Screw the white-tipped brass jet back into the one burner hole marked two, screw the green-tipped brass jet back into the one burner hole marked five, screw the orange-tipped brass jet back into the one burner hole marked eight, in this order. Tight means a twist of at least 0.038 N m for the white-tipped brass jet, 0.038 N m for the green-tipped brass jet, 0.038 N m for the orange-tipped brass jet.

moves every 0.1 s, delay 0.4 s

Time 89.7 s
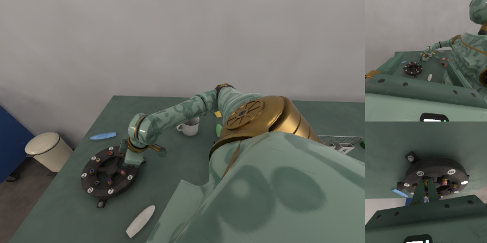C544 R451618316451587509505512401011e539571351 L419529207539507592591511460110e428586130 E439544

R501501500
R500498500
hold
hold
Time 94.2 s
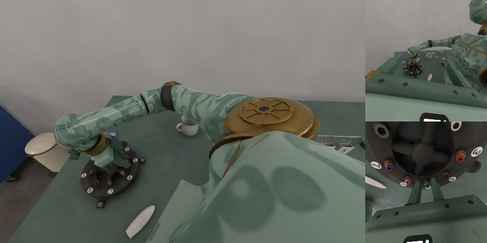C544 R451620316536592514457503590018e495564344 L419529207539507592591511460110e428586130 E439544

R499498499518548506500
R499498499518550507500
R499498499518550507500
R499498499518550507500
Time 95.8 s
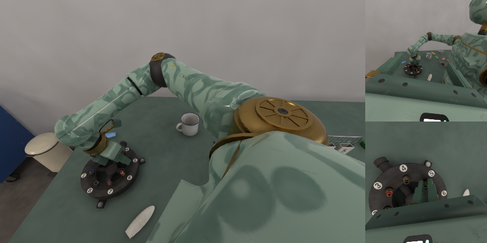C544 R451620317535593515585476453010e489542345 L419529207539507592591511460110e428586130 E439544

R498498497518550507500
R497498497518550507500
R497498497517550507500
R497498497517550507500e496493496
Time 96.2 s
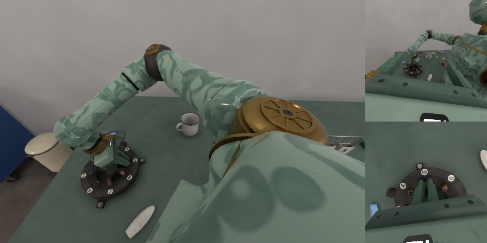C544 R451620317535593515531503405010e487537344 L419529207539507592591511460110e428586130 E439544

R497498497518550507500e499499499
R497498497518549507500e499499499
R497498496518549508500
R497498496516546507512
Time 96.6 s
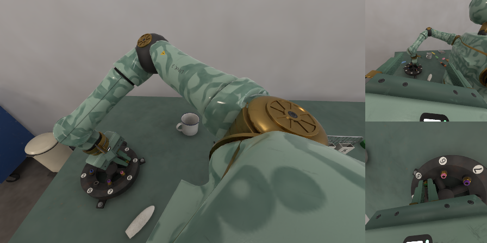C544 R451620318535593515459529414010e484530341 L419529207539507592591511460110e428586130 E439544

R497498496510530505500
hold
hold
hold
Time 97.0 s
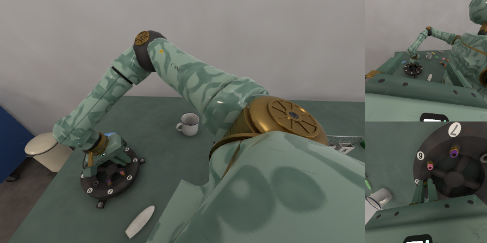C544 R451620318535592515411538474010e483528340 L419529207539507592591511460110e428586130 E439544

hold
hold
R501500500492479497500
R501500501485459494500
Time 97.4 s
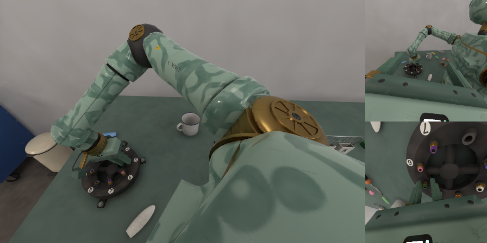C544 R450619317535593514406535502022e483526339 L419529207539507592591511460110e428586130 E439544

R501500501482450494500
R501500500482450494500
R501500500482450493500
R500499500482449493500
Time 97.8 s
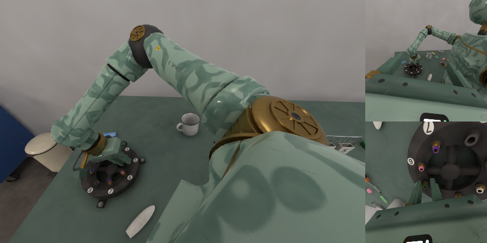C544 R451619317535593514407536489022e483527340 L419529207539507592591511460110e428586130 E439544

R500499500481449493500
R501500500481450493500
R501500500482450493500
R501500501482449494500
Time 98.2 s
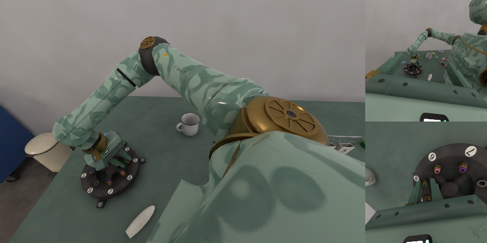C544 R451619317534593514446532422022e486533343 L419529207539507592591511460110e428586130 E439544

R501500501482449494500
R501500500482450493500
R500500500482450493500
R500500500482450493500
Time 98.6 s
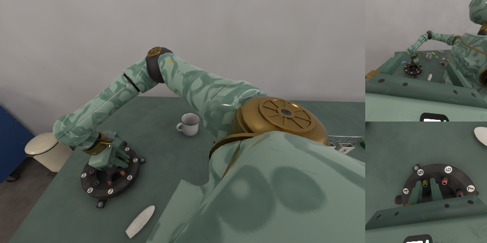C544 R450619317535593514518508402022e489540345 L419529207539507592591511460110e428586130 E439544

R501500500482450493500
R501499500481449493500
R501499500481449494500e506518500
R500500500481450494500
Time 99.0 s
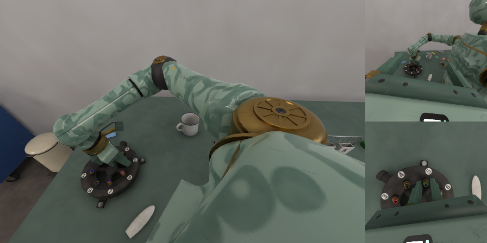C544 R450619317535593514579479442022e491546346 L419529207539507592591511460110e428586130 E439544

R501500500482450493500
R501500500482450493500
R501500500481450494500
R501500501481450494500
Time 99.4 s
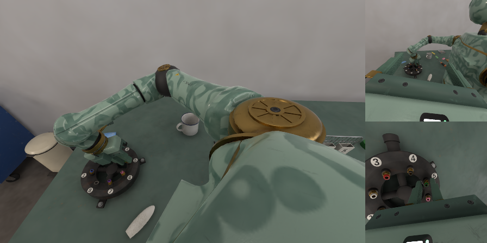C544 R450619317535593514591463518022e493553346 L419529207539507592591511460110e428586130 E439544

R501500501482449493500
R500500500482449493500
R500500499481450493500e501505499
R500500499482453494500e500500500
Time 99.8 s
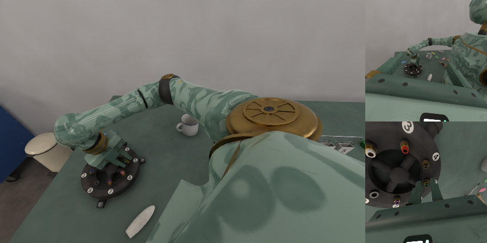C544 R450619317535593514548470583022e494559345 L419530207539507592591511460110e428586130 E439544

R500499500489470497500
hold
hold
R501500500500500500487
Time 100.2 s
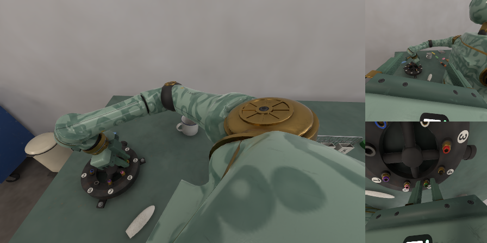C544 R450619317535593514474495597022e495564344 L419529207539507592591511460110e428586130 E439544

hold
hold
R500500500500501500497
hold
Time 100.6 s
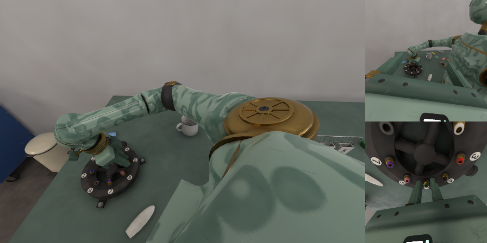C544 R450619317534593514450505586022e495564344 L419529207539507592591511460110e428586130 E439544

hold
hold
hold
R500500500508520503500
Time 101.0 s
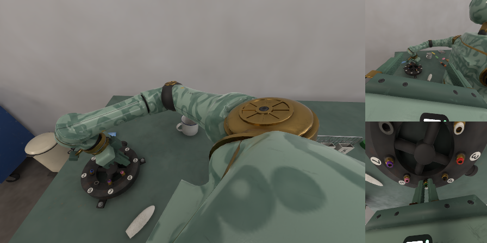C544 R450619317534593514450506586010e495564344 L419529207539507592591511460110e428586130 E439544

R500500500516541505500
R500500500518550507500
R500500499518551507500
R500500499519551507500
R500499499519550506500
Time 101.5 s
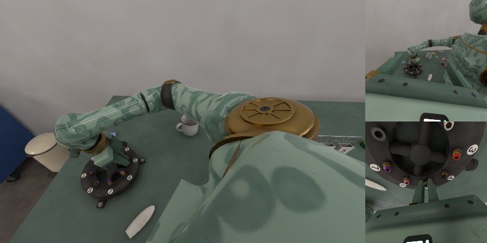C544 R450619317534593514468497595010e495563345 L419529207539507592591511460110e428586130 E439544

R500499499518550506500
R500500499518550507500
R499500499519551507500
R499500498519551507500
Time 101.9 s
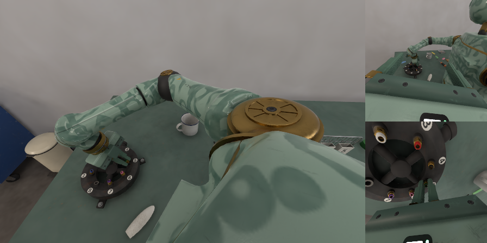C544 R450620317534593514542471586010e493556346 L419529207539507592591511460110e428586130 E439544

R499500498518550507500
R499500498518550507500
R499500498518551507500e497489499
R499500498518551507500
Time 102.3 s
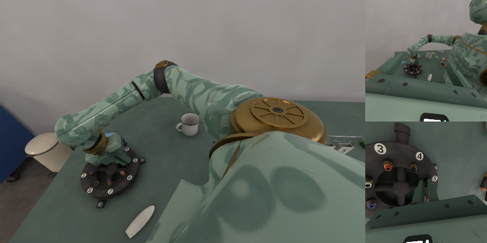C544 R450620317535593515590463524010e491549346 L419529207539507592591511460110e428586130 E439544

R499500498518550507500
R498500497518550507500
R498500497518550507500
R498500497518550508500
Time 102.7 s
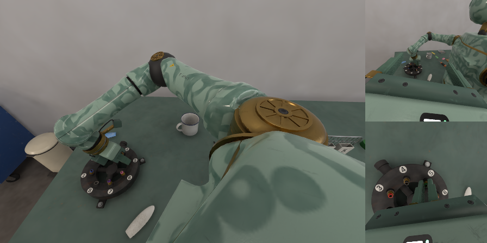C544 R451619318535593515582478447010e489542345 L419529207539507592591511460110e428586130 E439544

R498500497518550508500
R498500497517551507500
R498500497517551507500
R498500497518551508500e497495497
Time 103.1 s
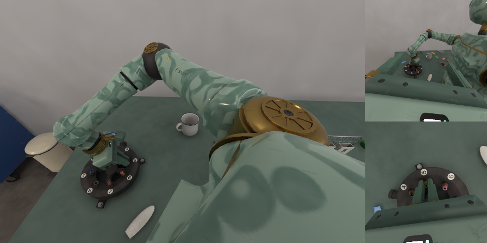C544 R451619318535592515525506403010e487536343 L419529207539507592591511460110e428586130 E439544

R498500497518550508500e501502501
R498500497517550508500e500500500
R498500497518550508500e499499499
R498500497517547507512
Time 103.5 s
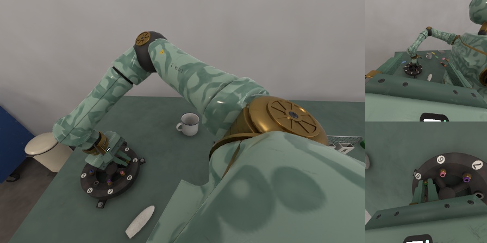C544 R451619318535592515452532418010e484530341 L419529207539507592591511460110e428586130 E439544

R498500497510530505500
hold
hold
hold
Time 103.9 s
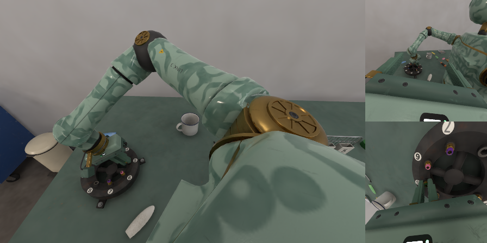C544 R451620318535592515409537483010e484529340 L419529207539507592591511460110e428586130 E439544

hold
R499500498499500500500
hold
hold
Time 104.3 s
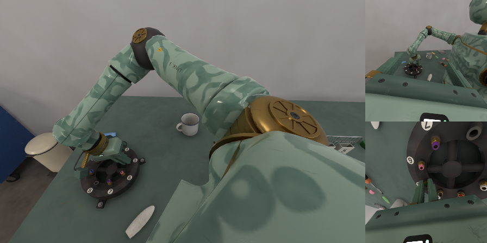C544 R451620318535593515406535502016e483527340 L419529207539507592591511460110e428586130 E439544

hold
hold
R501499500493479498500
R501499501485458495500
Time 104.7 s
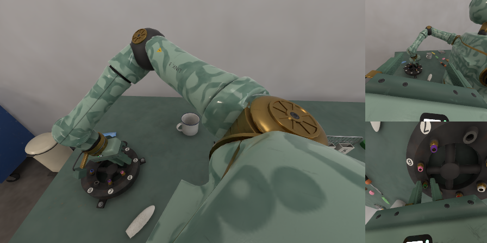C544 R450620317535593514406535502022e483528340 L419529207539507592591511460110e428586130 E439544

R501500501482450493500
R500500501482450493500
R500500500481450493500
R501500500481449493500
R501500500482449494500
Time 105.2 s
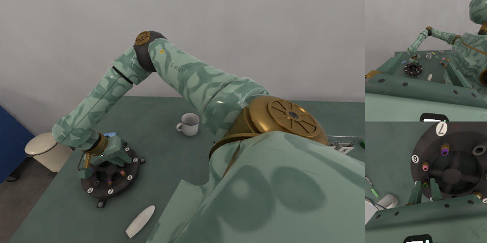C544 R450619317534593514412537470022e485530341 L419529207539507592591511460110e428586130 E439544

R501499500482449494500e507518505
R501499501482450493500
R501500501482450493500
R500500500482450493500
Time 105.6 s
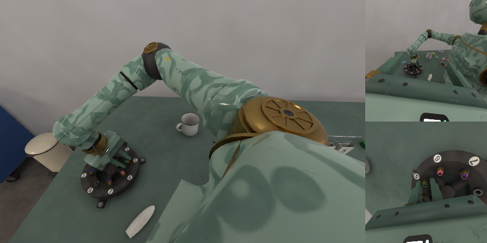C544 R450620317535593514463527411022e487537344 L419529207539507592591511460110e428586130 E439544

R501500500482449493500
R501500500482449493500
R501500500481450494500
R500500500481450493500
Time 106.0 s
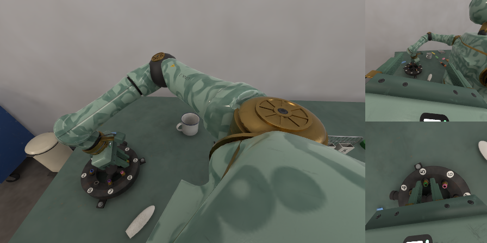C544 R450619317534593514536501407022e490544345 L419529207539507592591511460110e428586130 E439544

R500500500482450493500
R501500500482449494500
R501500500481449494500e506518499
R501500501481450493500
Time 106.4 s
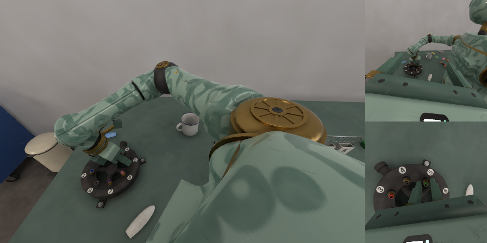C544 R450619317535593514588473460022e492550346 L419529207539507592591511460110e428586130 E439544

R501500500482450493500
R501500500482450494500
R500500500482450494500
R500500500481450493500
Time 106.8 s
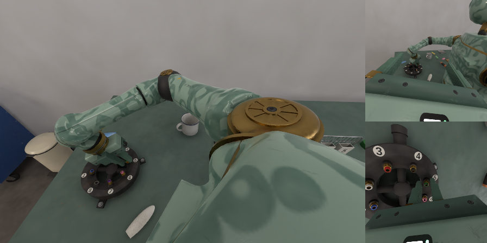C544 R450619317534593514585463538022e494557346 L419529207539507592591511460110e428586130 E439544

R501500500481449493500e500504499
R501499500481449494500e500497501
R500499500483453494500
R500499500489471496500e499500500
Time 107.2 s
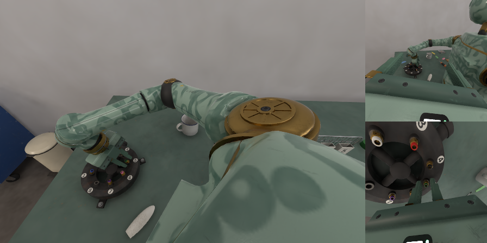C544 R450620317534593514530475592022e495563345 L419529207539507592591511460110e428586130 E439544

R500500500496489499500
hold
R501500500500501500486
hold
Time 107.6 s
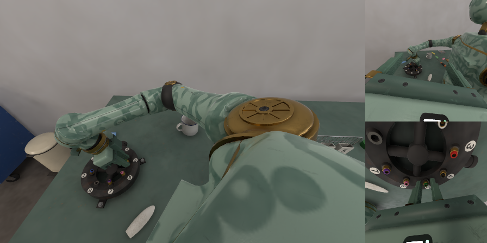C544 R450619317534593514458502591022e495564344 L419529207539507592591511460110e428586130 E439544

hold
hold
R501500500500500500497
hold
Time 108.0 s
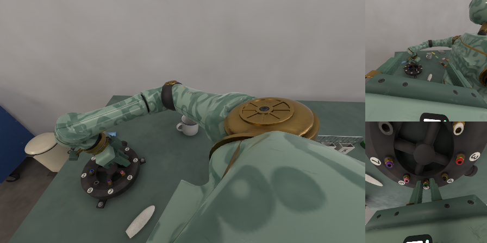C544 R450619317534593514450506586010e496564344 L419529207539507592591511460110e428586130 E439544

hold
R500500500508521502500
R500500500516542505500
R500500500519550507500
R500500500519550507500
R500500499518550507500
R500500499518550507500
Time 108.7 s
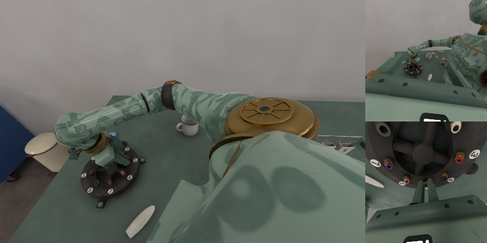C544 R450619317535593514460501592010e495562345 L419529207539507592591511460110e428586130 E439544

R500500499518550506500
R500500499518550506500
R500500499518551507500e496488499
R499500498519551507500
